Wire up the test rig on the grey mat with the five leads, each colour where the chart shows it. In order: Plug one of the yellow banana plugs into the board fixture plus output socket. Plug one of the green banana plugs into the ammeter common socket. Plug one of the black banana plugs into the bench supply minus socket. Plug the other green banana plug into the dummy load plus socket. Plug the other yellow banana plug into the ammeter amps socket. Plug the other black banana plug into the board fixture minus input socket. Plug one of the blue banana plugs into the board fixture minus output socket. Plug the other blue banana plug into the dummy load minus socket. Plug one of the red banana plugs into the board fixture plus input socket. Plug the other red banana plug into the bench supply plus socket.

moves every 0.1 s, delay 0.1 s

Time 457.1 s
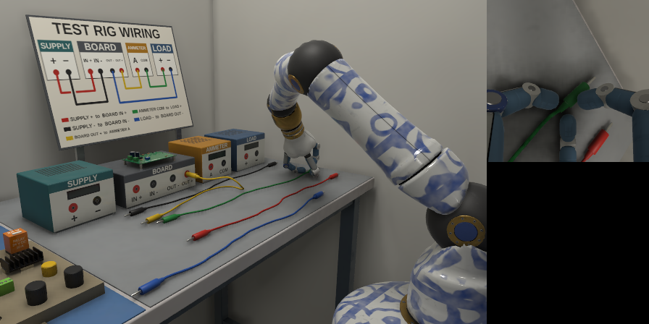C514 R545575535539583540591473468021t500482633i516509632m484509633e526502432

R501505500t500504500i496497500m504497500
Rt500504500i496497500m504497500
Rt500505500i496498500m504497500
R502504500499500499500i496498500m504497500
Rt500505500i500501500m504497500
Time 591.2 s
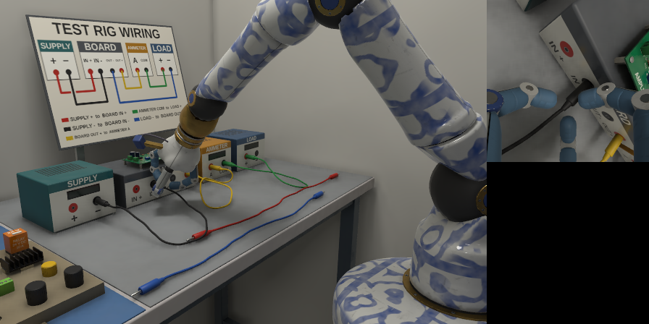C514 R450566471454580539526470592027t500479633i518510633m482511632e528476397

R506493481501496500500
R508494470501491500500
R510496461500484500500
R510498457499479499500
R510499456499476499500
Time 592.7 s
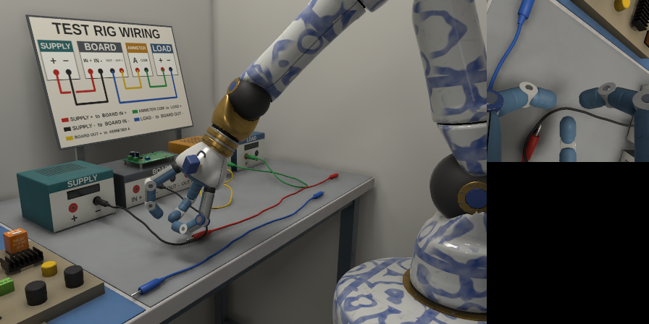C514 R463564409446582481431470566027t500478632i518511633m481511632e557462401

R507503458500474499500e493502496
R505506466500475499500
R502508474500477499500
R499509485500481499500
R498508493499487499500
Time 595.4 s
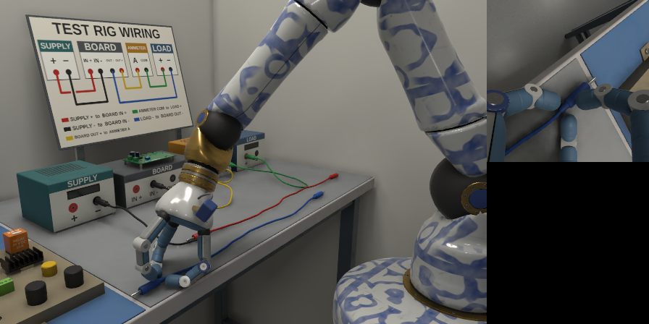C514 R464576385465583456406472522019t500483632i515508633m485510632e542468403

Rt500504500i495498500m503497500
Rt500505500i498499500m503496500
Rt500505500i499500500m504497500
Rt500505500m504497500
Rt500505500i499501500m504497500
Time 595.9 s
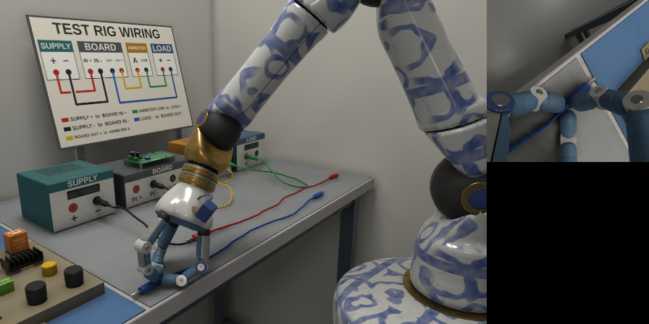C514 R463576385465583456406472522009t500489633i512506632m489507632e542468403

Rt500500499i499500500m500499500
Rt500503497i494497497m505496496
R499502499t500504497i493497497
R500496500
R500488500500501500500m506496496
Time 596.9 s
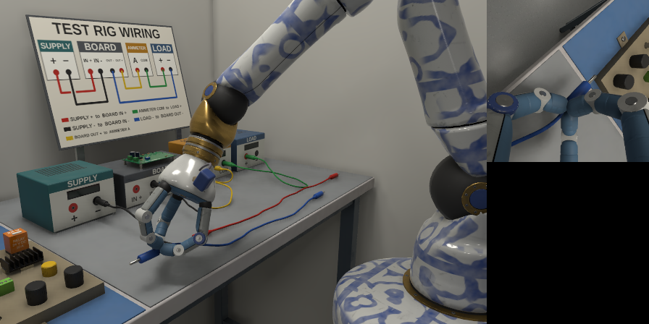C514 R464564391460583461410472534002t500491633i506504629m492507633e552463400

R504494557500526500500t500507495i496498498m508493493
R503499558500526500500i495497497m509492492
R503500559501526500500t500508494i494496496m510492491
R503501558501526500500t500509494m511492491
R503500557501526500500i494496496
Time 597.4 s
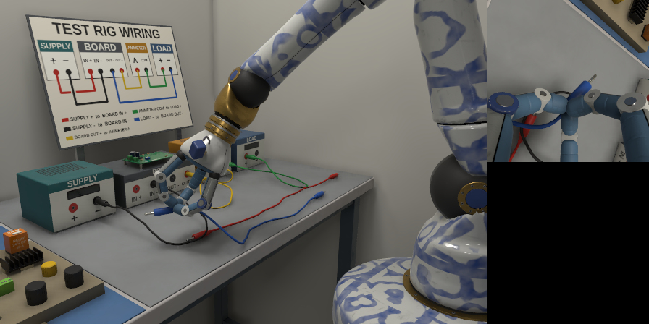C514 R465560420447583483435472570001t500491633i506504629m492507633e558462402

R504500558500526500500
R504500558500526500500
R503501558501526499500
R502501557501526499500
R501502556501526500500
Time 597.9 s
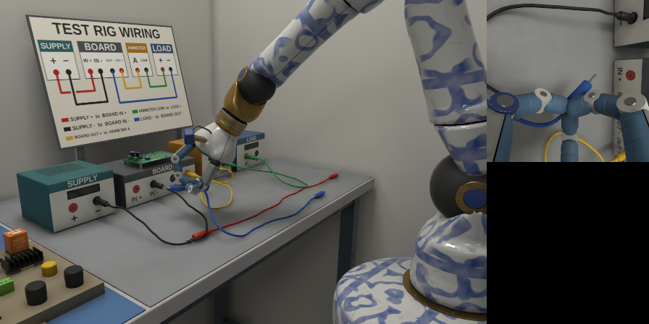C514 R467560451445583508473473592001t500492633i506504629m492507633e555463405

R499505552501526500500
R495509542501526500500
R491513531501524500500
R491512518502519500500
R493509508502514500500
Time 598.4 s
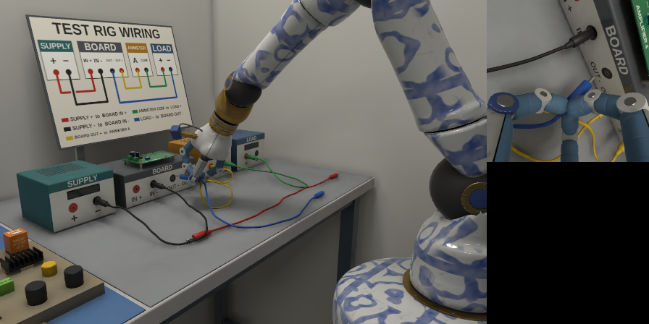C514 R466564476455583532517473595001t500492633i506504629m492507633e542468407

R496504502501507500500
Rt500506496i497498498m508493493
R500501500
hold
hold
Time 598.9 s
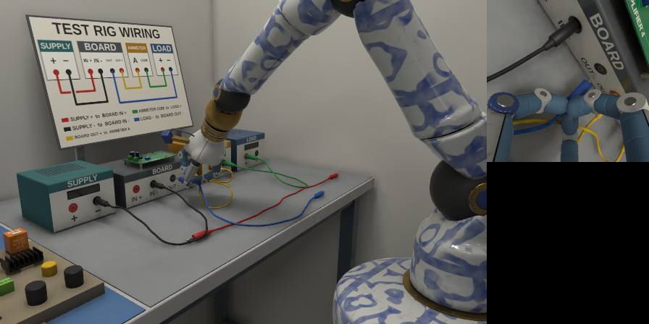C514 R464566479459583538529472592001t500492633i506504629m492507633e536471404

hold
R500500499
hold
hold
hold
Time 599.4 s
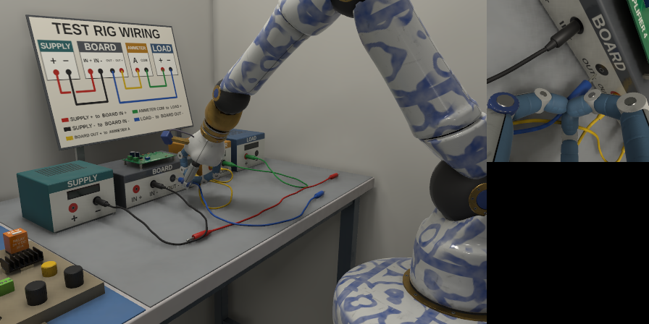C514 R464566479459583538529472592001t500492633i506504629m492507633e535471404

hold
hold
R500500500
hold
hold
R500500500
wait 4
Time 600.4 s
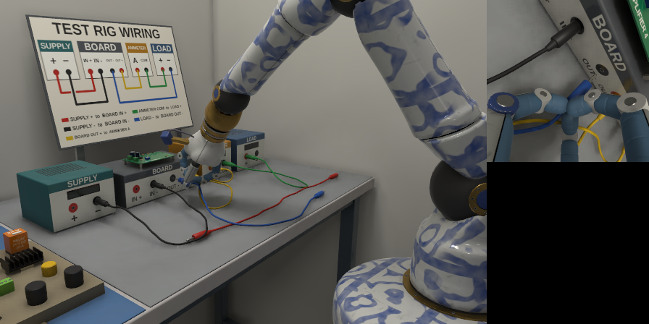C514 R464567479459583538529472592001t500492633i506504629m492507633e535471404

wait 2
R499499500
R498498501501500501500
R497498501
R498498501501499501500
R498500502
R498502504500500501500
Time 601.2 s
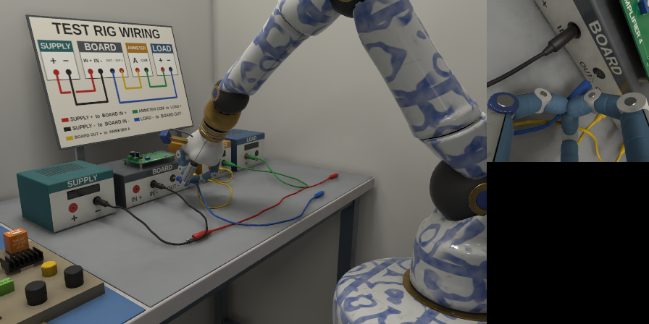C514 R463566479458582539528471591001t500492633i506504629m492507633e535471404

R498503505
R499503504
R499503504
R499503504
R498501504
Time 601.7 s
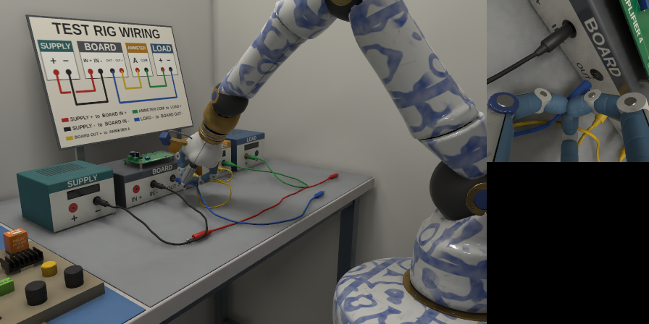C514 R462568481457582539529471591001t500492633i506504629m492507633e534472406

R497500503
R495499503
R494499503t500507495i495497497m509492492
R494499504t500508494m510492491
R495500504t500509494i493496496m511491491e493504499
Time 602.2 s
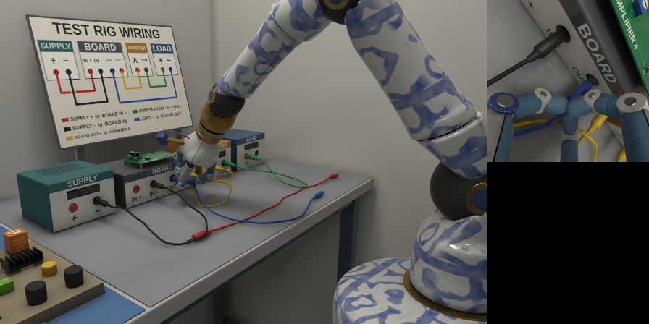C514 R460568482458582539529471591001t500492633i506504629m492507633e533473407

R495500505i494496496
R494500506
R493500507m512492490
R493500506
R493500506
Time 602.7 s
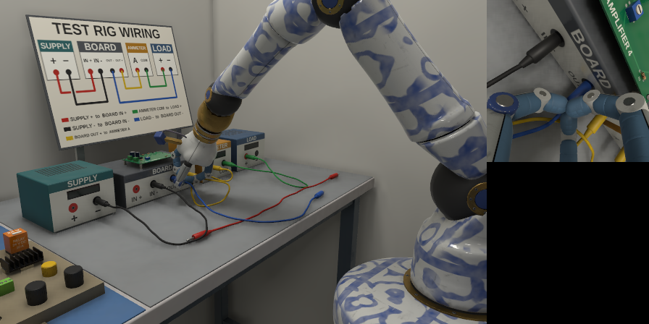C514 R459567484458582539528472592001t500491633i505503629m491506634e531475407

R492500507
R491501508
R490501508
R489501509
R489502509
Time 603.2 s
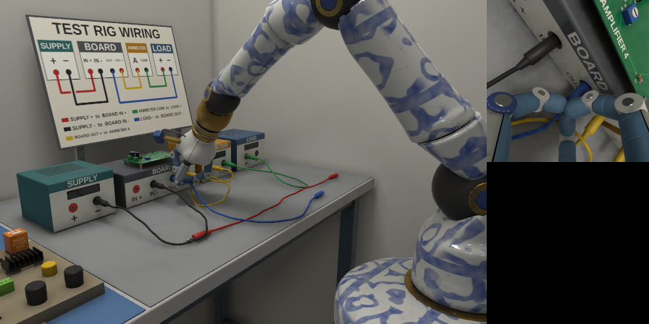C514 R459567484458582538528472592002t500490633i504503628m489505633e530475407

R489502509
hold
hold
R495501505
R499501501t500508494i500499499m512495493
R500501500t500499497i508504502m503500497
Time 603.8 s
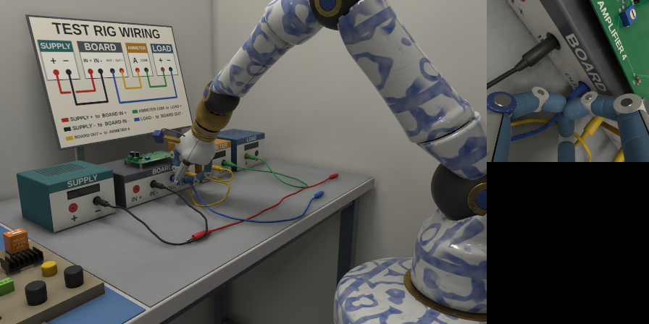C514 R458567484458582539529472592003t500489634i503502628m488505633e530475407

Rt500491499i514507504m495505499
R500499500t500489501i514507505m492505500
R502497498t500490501i512507504m491506501
R504491496t500496500i509505503m493505501
R506485494500501500500i507504502m498502500
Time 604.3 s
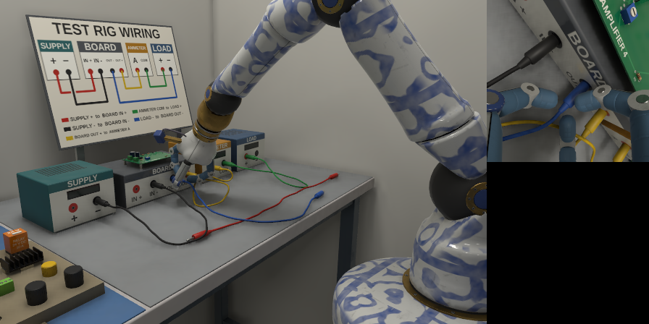C514 R459566484457582539529471591024t500479633i515509632m482510632e531474407

R513473490500504499500
R520462485500509500500i500499500m502499500
R531459482500516500500
R542465482500521500500i498499499
R552476485500524499500
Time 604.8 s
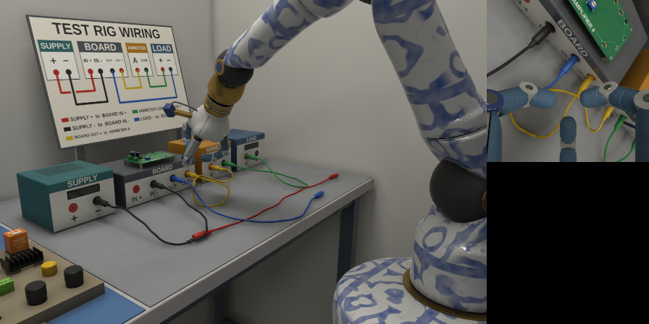C514 R470550477464582545543472586028t500478632i520511633m482511632e540468394

R558488489500526499500i499500500
R561495491500526499500e510503457
R562498491500526499500e505508456
R562499491500526500500e500511458
R563500493500526499500e495514461
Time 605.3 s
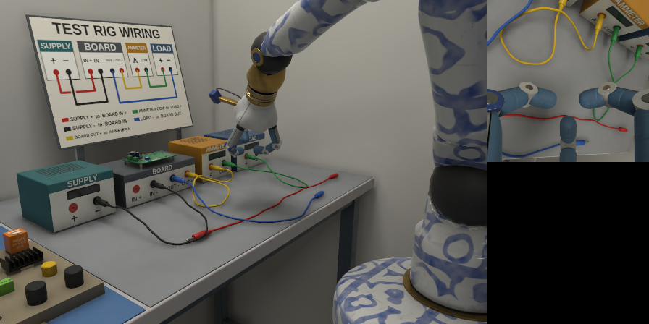C514 R501546471486582555576473559027t500479632i519511633m482511632e549466373

R561506495500526499500e489515469
R558515499500526499500e482515481
R548528507500526499500e469515498
R536538514500526499500e457517515
R522540516500526499500e451521523
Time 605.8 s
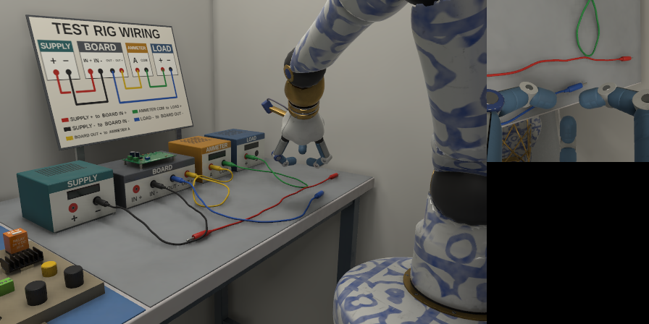C514 R530555471512582555594473520027t500479632i519511633m482511632e543473362

R514535514499525500500e452524524
R508525510499519500500e464521519
R504515507500512500500
R502506503500506500500
hold
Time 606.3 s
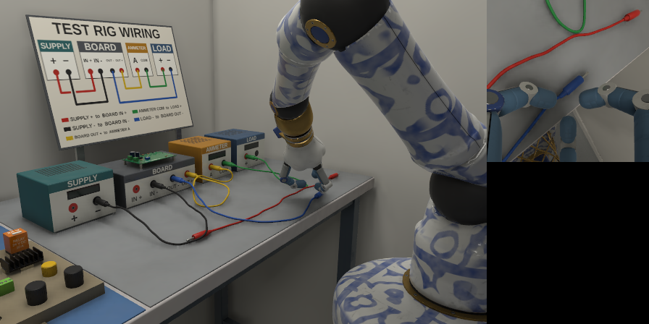C514 R536568477530582548595472487027t500479632i519511633m482511632e523483372

R500500500
hold
hold
R502502500
R504506501
R505511503
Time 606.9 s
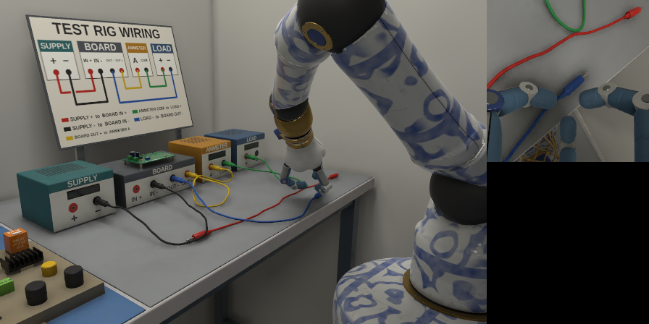C514 R537569477531583547595473487027t500479632i519511633m482511632e522484373

R506514504499500500500
R505513504
R504510504
R503507503
R502504502
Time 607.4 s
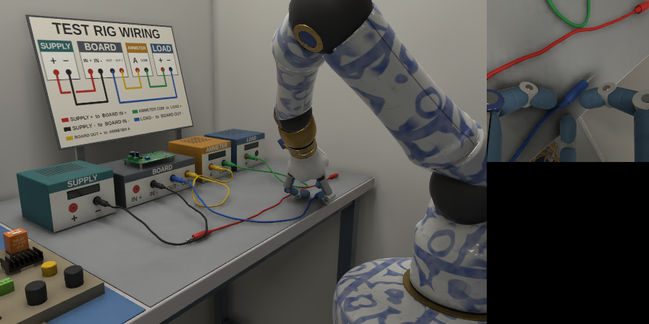C514 R539575479531583547595472487027t500479632i519511633m482511632e520484378

R501502501500501500500
hold
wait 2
R499501501t500505500i496497500m504497500
R499503501
R499504501i495497500
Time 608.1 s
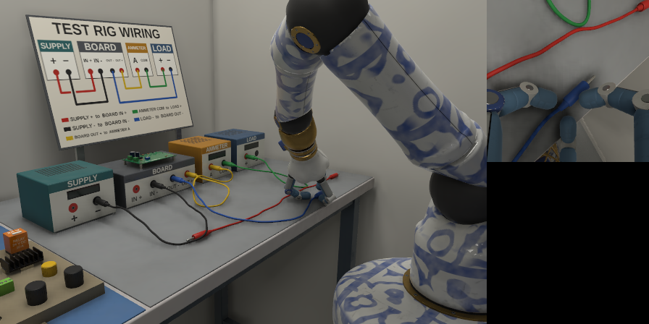C514 R539576479531583547595472486025t500480632i518510633m483510632e519484379

R500504500t500504500i495498500m504497500
R501504500i495498500m504497500
Rt500504500i495497500
Rt500504500i499500500m504496500
Rt500504500m504497500
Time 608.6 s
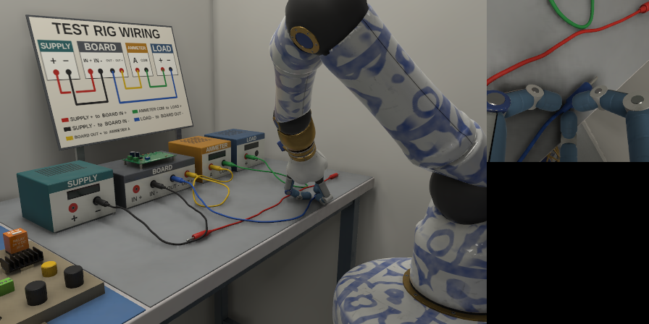C514 R539576479530583547595473486013t500485632i512507633m489508632e519484379

Rt500504500m504497500
Rt500504500i499501500m499499500
Rt500504500i499501500
Rt500500501m500499499
R501502501t500502498i495498498m505496497
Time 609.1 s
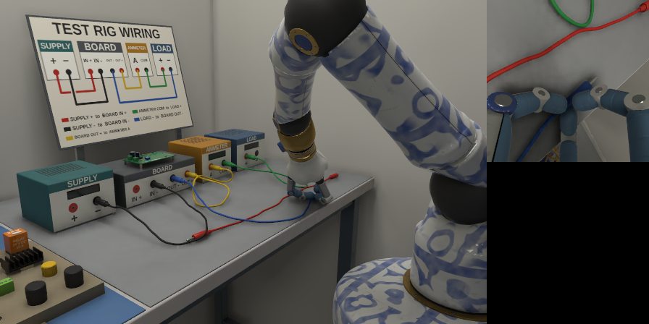C514 R539577479531583547595472486007t500491633i513507632m491506633e519485379

R501497501t500502498
R501490501500499500500
R499479504500495500500t500504498i495498498m506496496
R497472509500491500500t500505497i496498498m507495495
R494473522500485500500i496498498m507494495
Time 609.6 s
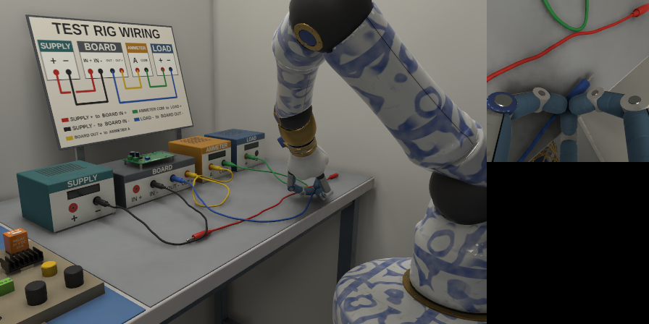C514 R539572480530583547595472489004t500490633i508505630m492506633e521483378

R491479535500479500500t500506496m508493494
R489488543500476500500i497498498
R488496546500475500500t500507496i496498498m509493493
R488500547500475500500t500507495i495497497m510492492
R488501548500475501500t500508494i494497496m511492491
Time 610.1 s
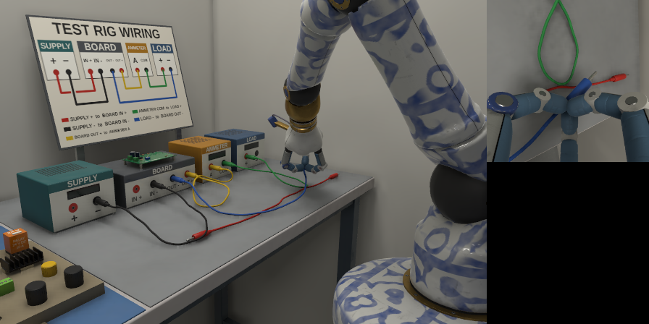C514 R534564498512583554593472523001t500491633i507504629m493506633e534471393

R488500548500474501500t500509494m512491490
R487500547500474501500
R487500547500475501500
R487500547500475502500
R487501545500474502500
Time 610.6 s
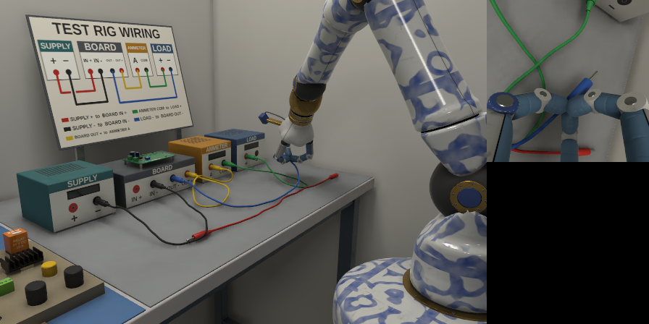C514 R527564523488584553573472562001t500492633i506503629m493506633e549470421

R488502543500474502500
R488505537500475502500
R489506529500476502500
R492507518500480502500
R494507509500486502500
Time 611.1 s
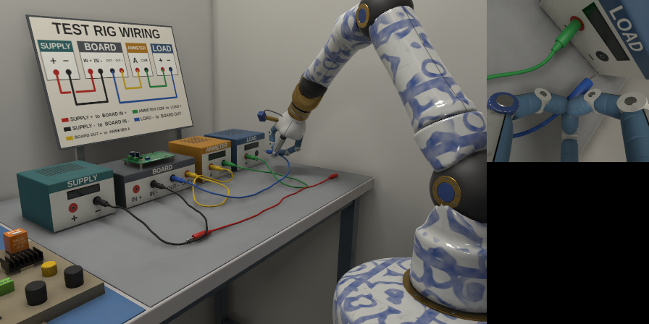C514 R520565543465584542540472587001t500492633i506503629m493506633e559479444

Rt500508495i495497497m510492492
R498502501t500506496i496498498m509492493
hold
R500500500500500500500
Rt500507495
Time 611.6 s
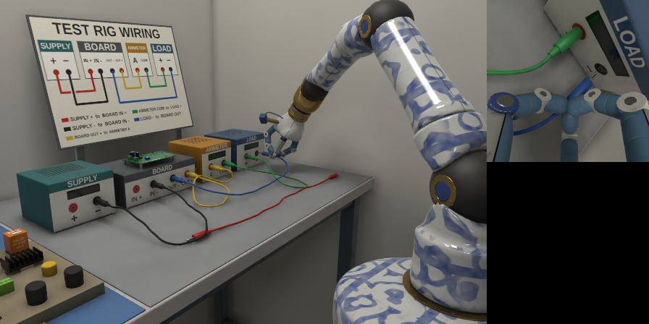C514 R518566545459583538529473592001t500492633i506503630m493506634e562483449

hold
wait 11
R498499501
R497500503
R498502504
R499503504
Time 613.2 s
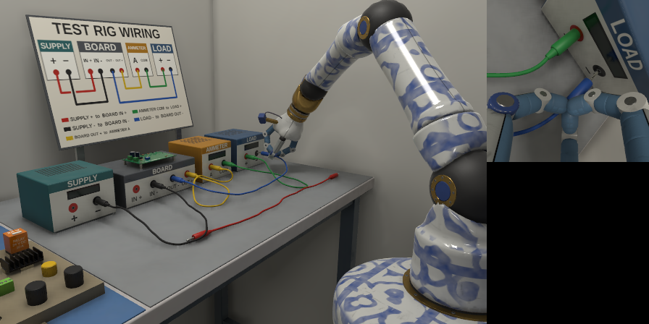C514 R517566546459583538529473592001t500492633i506503630m493506634e561483450

R499503504
R498503504
R498503504
R498502503
R497501503
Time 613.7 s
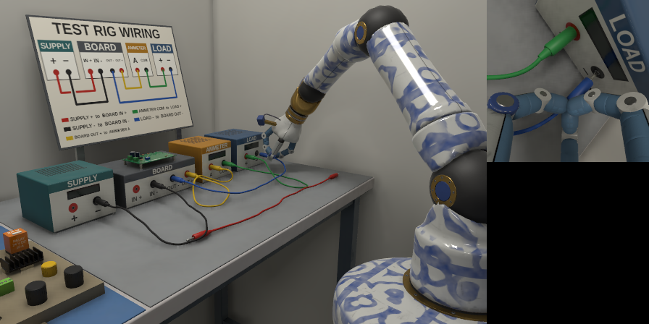C514 R517568548459583538529473592001t500492633i506503630m493506634e560485452

R496499503
R494499503t500508495i495497497m510492491
R493499504t500509494i494497496m511491490
R493500505t500510493i493496495m512491489
R494500505
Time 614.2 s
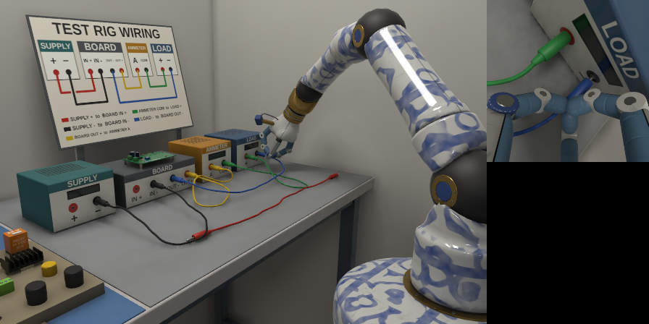C514 R515568549459583538529473592001t500491633i506503629m493506634e559487453

R493501506
R492501506
R492501507
R492502508
R492502507
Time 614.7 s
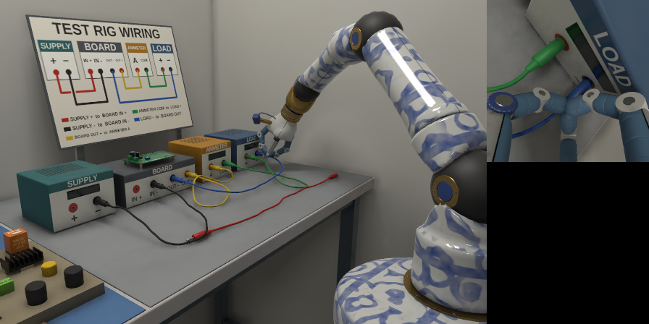C514 R514567550459583537529473592001t500490633i505502629m492505634e558488453

R492502508
R491502508
R490502509
R489503510
hold
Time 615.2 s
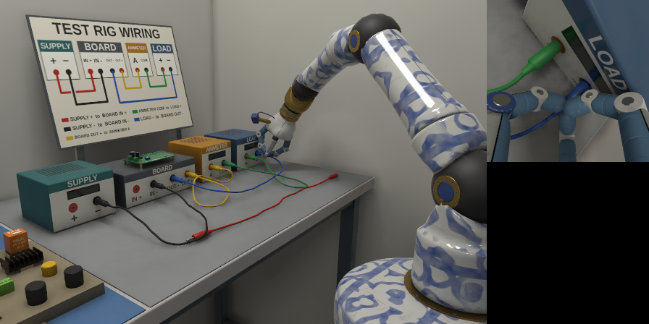C514 R513567551459583537529473592002t500488634i504501628m490504634e558489454

hold
R498502501500500500500
R498503501
hold
hold
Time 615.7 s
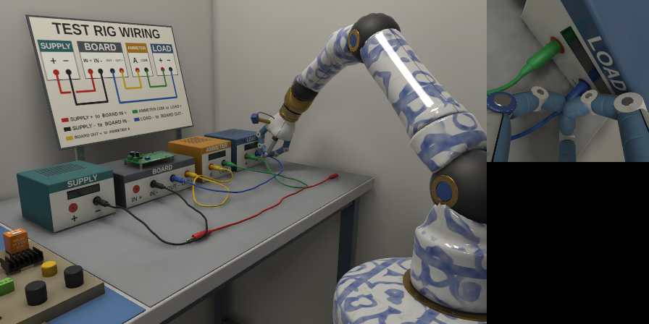C514 R513567551459583537529473592002t500488635i504502628m490505633e558489454

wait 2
R499502500t500512492i497499498m514493491
R501502498t500505494i502502501m506497495
Rt500495497i510506504m496502498
R501501499t500490498i513508504m490504499
R502499499t500488500i513508505m489505500
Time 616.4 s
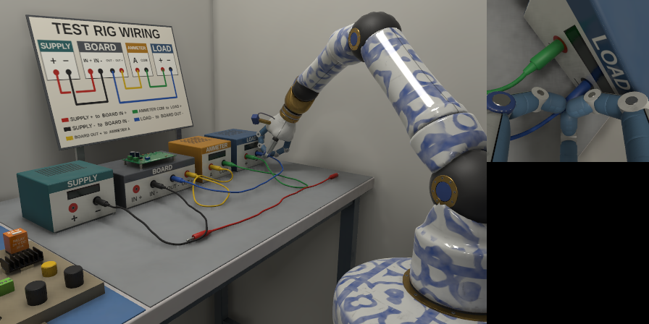C514 R513567550459583537529473592005t500488632i507504628m491506632e558488453

R502497498t500493501i512507505
R504494497t500498500i506503502m497502501
R505491495
R512488489500504500500i501500500
R519486482500510500500i499499500
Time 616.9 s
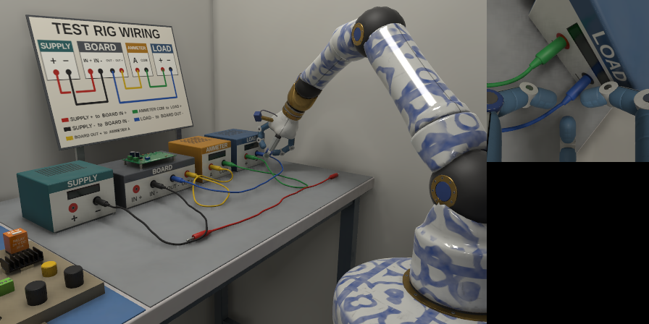C514 R515565549459583538529473592028t500479632i520511633m481511633e559486452

R524489475500518500500
R527494472500523500500i498499500
R529497470500526500500
R529498470500528499500
R529500470500528499500
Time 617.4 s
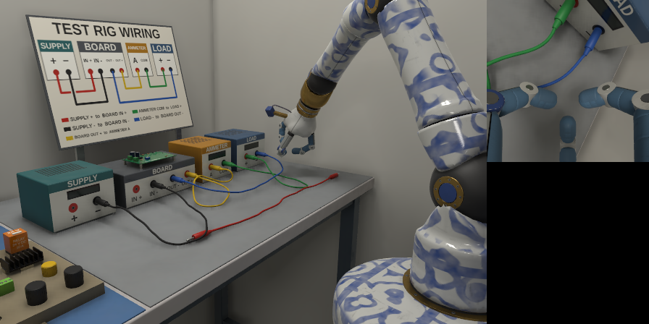C514 R529561535475583551561473574026t500479632i518510633m482511633e559473435

R528500471500527499500
R529500471499527499500
R529501471499528499500
R529504473500529499500
R528507478500528499500
